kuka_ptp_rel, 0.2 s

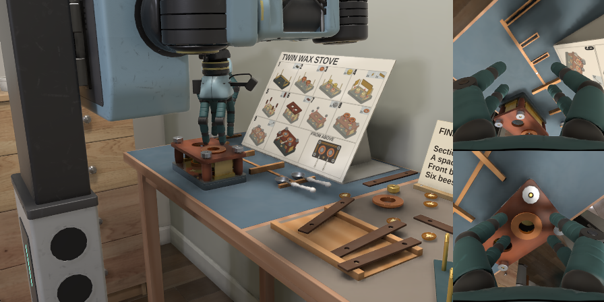R joints 89 2 -96 113 -93 85 64, 268 76 929, 0 0 -100, -69 -72 0, 55, tips 19 -36 131, 19 36 131, -19 36 131, -19 -36 131. L joints 91 78 -93 120 -91 88 9, 404 318 951, 0 0 -100, 84 -54 0, 59, tips 18 38 131, 19 -38 131, -19 -38 131, -19 38 131. Torso joints 696. Base. Camera -226 -830 1179, 47 84 -27, 87 -50 -3

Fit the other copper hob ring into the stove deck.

R: PTP_REL {A1 -0.04, A2 8.17, A3 -0.77, A4 3.46, A5 -0.70, A6 -0.61, A7 2.64}
R: GRIP(55.5)
